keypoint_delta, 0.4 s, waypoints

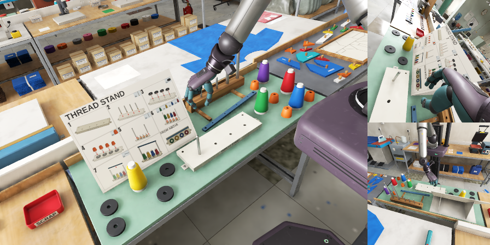R 3 515 712, 0 100 1, -99 0 -12, 30, tips 15 25 124, 24 69 125, 6 70 125, -10 40 66, -21 39 60. Base. Camera 690, -7 64 76, 99 11 0

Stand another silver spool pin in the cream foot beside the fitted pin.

R505494659505501497495501499t500500500i500500500m500500500r500500500l500500500 B500500500
